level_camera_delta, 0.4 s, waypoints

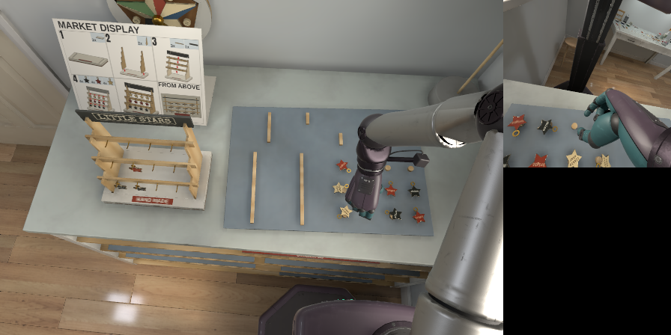R 282 901 259, 30 95 -2, -39 10 -92, 13, tips 15 27 124, 15 67 125, 6 43 74, -9 40 66, -21 39 59. Base. Camera 988, -3 92 38, 100 4 0

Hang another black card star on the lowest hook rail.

R588535497481487487499t500500500i500499500m500500500r500501500l500500500 B500500500
